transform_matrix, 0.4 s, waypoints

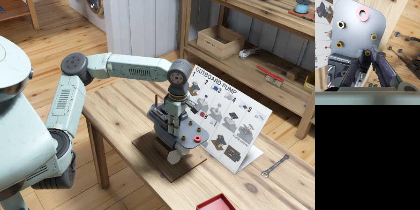R 678 -30 224, 0 0 -100, -95 -31 0, 21. Base. Camera 112 -639 1008, 48 61 -63, 79 -61 0
matrix: 0.308 -0.951 -0.002 0.678 -0.951 -0.308 0.000 -0.030 0.000 0.002 -1.000 0.224; gripper: 0.021
base: 0.000 0.000 0.000

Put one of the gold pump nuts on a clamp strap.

matrix: 0.308 -0.952 -0.002 0.678 -0.952 -0.308 0.000 -0.029 0.000 0.002 -1.000 0.225; gripper: 0.000
